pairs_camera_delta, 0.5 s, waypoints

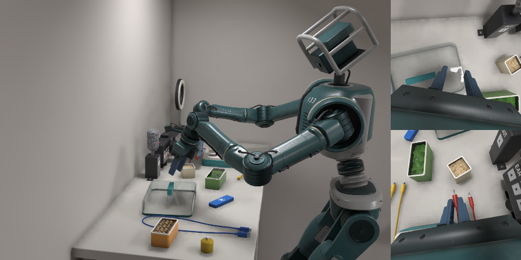R 8 103 2054, -10 93 -36, -99 -6 11, 11. L -69 141 1766, -37 82 43, 50 -22 84, 40. Base. Camera 666, 2 -97 -25

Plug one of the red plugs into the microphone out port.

R: position x=-7 y=-38 z=-33 rotation rx=-0.4 ry=+12.8 rz=+3.0 grip=-10 | L: position x=+0 y=+0 z=+0 | base forward=+0 left=+0 turn_left=+0.0
